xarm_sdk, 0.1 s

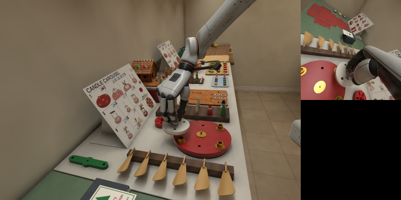R 549 -229 113, 4 3 -100, 79 61 5, 9, tips 21 50 176, 34 80 178, 9 81 177, -14 61 79, -31 59 72. Base. Camera 624 395 485, 3 -91 -41, -100 1 -10
arm.set_servo_cartesian([549.4, -228.9, 113.4, 177.4, 0.1, 127.6])
arm.set_gripper_position(57)
arm.move_thumb(21.5, 49.7, 176.2)
arm.move_index(33.9, 79.6, 177.9)
arm.move_middle(9.2, 80.5, 177.2)
arm.move_ring(-14.2, 60.7, 79.3)
arm.move_little(-31.2, 59.5, 72.0)
base.move(0.0, 0.0, 0.0)

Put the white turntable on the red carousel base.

arm.set_servo_cartesian([504.9, -225.8, 115.2, 177.9, -0.2, 120.3])
arm.set_gripper_position(0)
arm.move_thumb(23.1, 58.5, 174.0)
arm.move_index(32.7, 74.9, 176.2)
arm.move_middle(8.9, 77.4, 176.0)
arm.move_ring(-14.6, 60.8, 79.3)
arm.move_little(-30.5, 59.1, 72.4)
base.move(-0.1, -0.2, 0.0)
